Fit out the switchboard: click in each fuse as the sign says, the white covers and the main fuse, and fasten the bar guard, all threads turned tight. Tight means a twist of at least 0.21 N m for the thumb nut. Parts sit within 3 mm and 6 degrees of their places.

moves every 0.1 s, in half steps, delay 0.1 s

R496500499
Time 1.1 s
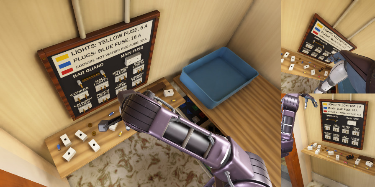C556 R498625313500600500477500597081t513490603i518589604m503590605r489590602l476588586e563603265

Rm500499500
Ri498500500m500484499r500491501l500498501
Ri496500500m500463488r500464495l502480506
Ri496500500m501452468r502446473l505455497
Ri497500500m502463463r502455456l506448474
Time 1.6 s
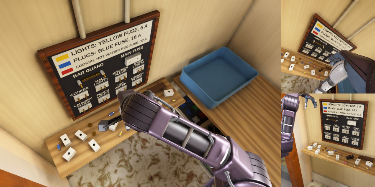C556 R498625313499600500477500597074t513490603i515589604m503564600r489568602l477577590e563603265

Rm502483472l504465460
hold
Rm500498494l500499486
Rm500499496r500500498l501500498
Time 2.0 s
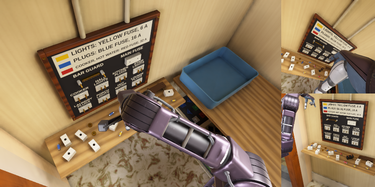C556 R498625313499600500477500597061t513489603i513589604m505537566r491533560l482532553e563603265

R498500500r500500498l501500498
R495504503500498502500
R491510513499496504500r500500498
R487518524499492506500l500500499
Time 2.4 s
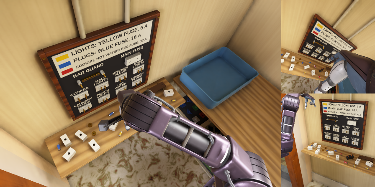C556 R498626314499600500476500597061t513489603i513589604m505536563r491533558l483532551e563603265

R483526533498488510500
R482534539497486514500r500500499e519524551
R479540545497484518500e523532561
R476546550498482522500r500501499e526540566
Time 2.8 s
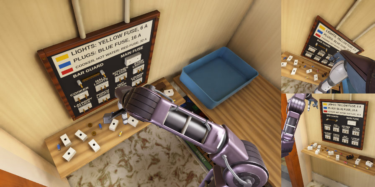C556 R494631321491600498468499595061t513489603i513589604m505536563r491533556l482532550e566606272

R473554554497482526500e527548569
R473558554497480528500e531558571
R475564554498480532500e537570572
R478568553499482538500e542580569
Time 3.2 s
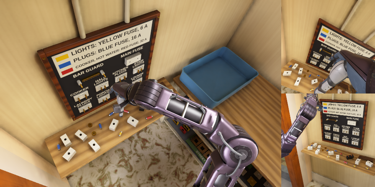C556 R489643332473596493455494589060t513489603i513589604m505536563r492534556l482532550e571616287

R482570550498484542500e544592566
R489570545499486545500e548600558
R498570540501488547500e552608547
R510570534503490549500e557614533
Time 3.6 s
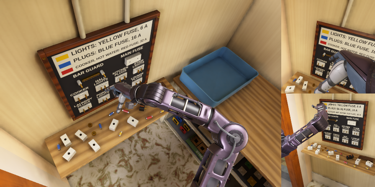C556 R485657343447584488449480584060t513489603i513589604m505536563r492534556l482532550e580634300

R521568529505494550500e559618520
R533566521508498551500e562616504
R546564515511502549500e563614488
R565568513516508544500e567608470
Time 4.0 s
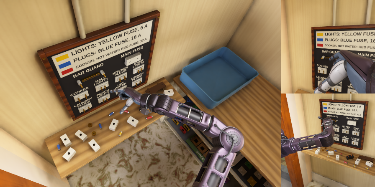C556 R490670349421561489457460581060t513489603i513589604m505536563r492534556l482532550e592657305

R590574518524514533500
R618588523533522521500
R636598522540530506500
R647600510544534492500e566548413
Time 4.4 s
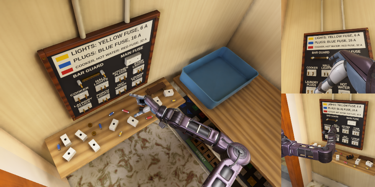C556 R511687355411544509477437574060t513489603i513589604m505536563r492534556l482532550e606676296

R648596492546534483500e561532406
R644586473546530474500
R634572459545524468500
R620558448541518465500
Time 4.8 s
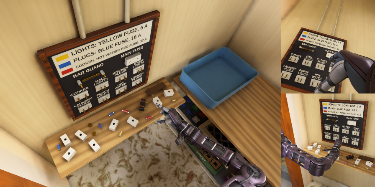C556 R543706353423546544482418555060t513489603i513589604m505536563r492534556l482532550e619683277

R607546441537512465500
R594534437534508462500
R580524436532504463500
R565514437529500465500
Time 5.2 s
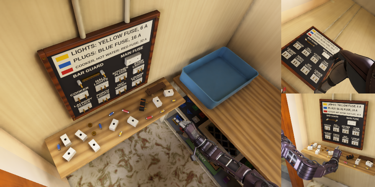C556 R565714342441550563463413534060t513489603i513589604m505536563r492534556l482532550e625676261

R554506443525496468500e502444470
R543502449520494471500e496434491
R531500455517492475500e492440500
R521498463514492480500e492456498
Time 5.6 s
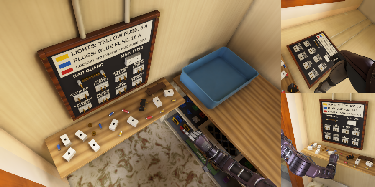C556 R577715330450550571444419518060t513489603i513589604m505536563r492534556l482532550e626665254

R516496471509492483500
R512496478506494489500
R507498487505496493500
R501498494
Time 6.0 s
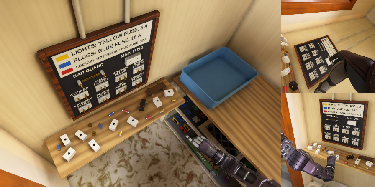C556 R581715324452550572435424509060t513489603i513589604m505536563r492534556l482532550e625658253

R498500500
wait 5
R496498501
hold
R496500499
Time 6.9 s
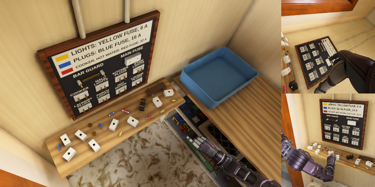C556 R581715324452550572435425508060t513489603i513589604m505536563r492534556l482532550e625658252

hold
hold
hold
B501498504
B504493513
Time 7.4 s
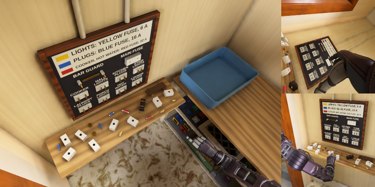C556 R580715324452550572435425508060t513489603i513589604m505536563r492534556l482532550e625658252

B507487526
B511481539
B515475550
B518471559
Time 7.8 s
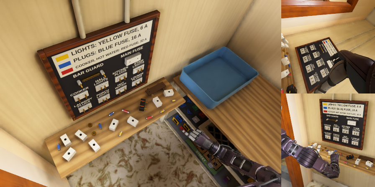C556 R576715334445550567434425502060t513489603i513589604m505536563r492534556l482532550e626658265

B520468567
B521466571
B522464574
B522465573
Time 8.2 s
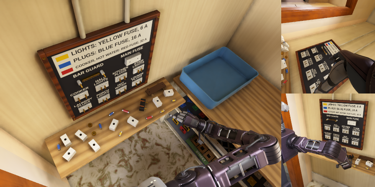C556 R561715357432550554435425488060t513489603i513589604m505536563r492534556l482532550e625658298

B521466571
B520468566
B518471558
B515476549
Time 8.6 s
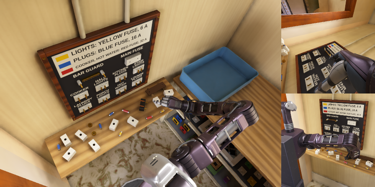C556 R542715377422550539439425475060t513489603i513589604m505536563r492534556l482532550e617658333

B511481539
B507488526
B503494513
hold
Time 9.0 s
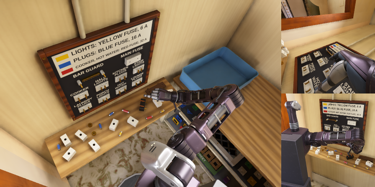C556 R530715386419550530442425469060t513489603i513589604m505536563r492534556l482532550e608657352

hold
hold
hold
hold
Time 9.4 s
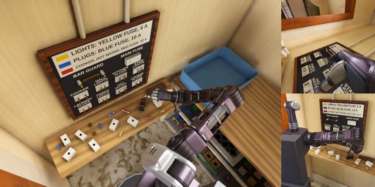C556 R530715385419550531442425468060t513489603i513589604m505536563r492534556l482532550e608658353

hold
hold
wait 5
R498498498500498498500t500505501i500496501
R498502498500496492500
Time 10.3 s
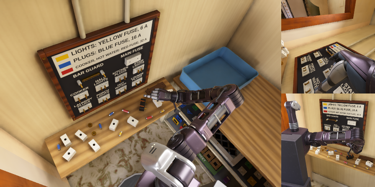C556 R530715385419550530442425468060t513489603i513589604m505536563r492534556l482532550e608658353

R499536496499492475500i500495501
R499576494498486457500t500506501i500494501m500500499
R501602494498484447500t500514502i500485502m500500498r500500498l500501498
R503612496499486441500t500502500i500499500m500501500r500500499l500501500
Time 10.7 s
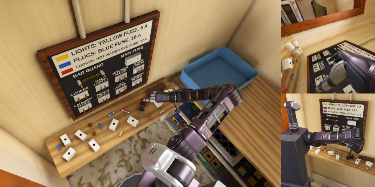C556 R531726384429566524430438464050t513496605i513581606m505536563r492534556l482532550e607658354

R505612495499490441500r501500500
R509608496502496439500t500494499m500500501r500500501l500500501
R511598498503502442500
R513588498505506444500
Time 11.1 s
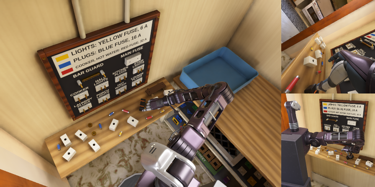C556 R534750383462590521413472460049t513497605i513581605m505537563r492534555l482533550e602663360

R510572500505508454500
R508556500504508468500
R504538499501506484500
R502522498
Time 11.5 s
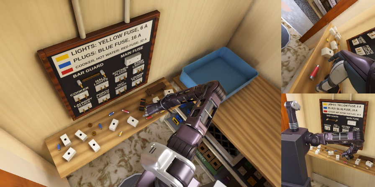C556 R537764384490596524407499464050t513497605i513582605m505536563r492534555l482533550e597668364

R500508500
hold
R498500498
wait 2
R499506496500498498500t500504500i500495500
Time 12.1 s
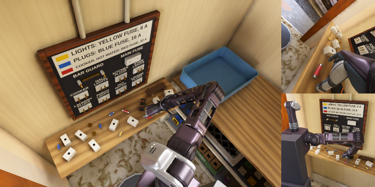C556 R537766384491597524406500465050t513497605i513582605m505536563r492534555l482533550e596670365

R501514494t500505500
R502522492500496500500i500495500
R499524494500496500500t500504500i500495500
R498524498500496500500t500504500i500495500
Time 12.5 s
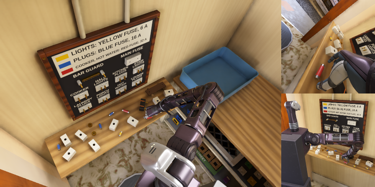C556 R537769383491597524407500464043t513501605i513577605m505536563r492534555l482533550e597672365

R498520502t500504500i500495500
R499514504t500503500i500495500
R498508502t500503500i500495500
R498504500t500503500i500495500
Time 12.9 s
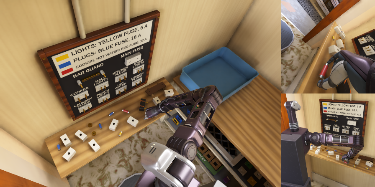C556 R537773383490597524408500462036t513505605i513571605m505536563r492534555l482533550e597678365

Rt500503500i500495500
Rt500498500i500495500
Ri500498500
Rt501515499i501486498m500500499r500500499l500500499
